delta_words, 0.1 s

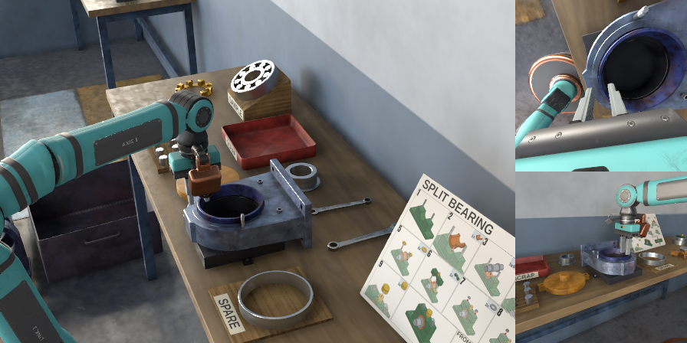R -182 917 1468, 0 100 0, 94 0 33, 26. Camera 1054, -2 50 86, 100 5 0

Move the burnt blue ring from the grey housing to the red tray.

R down 2 near 1 tipaway 0
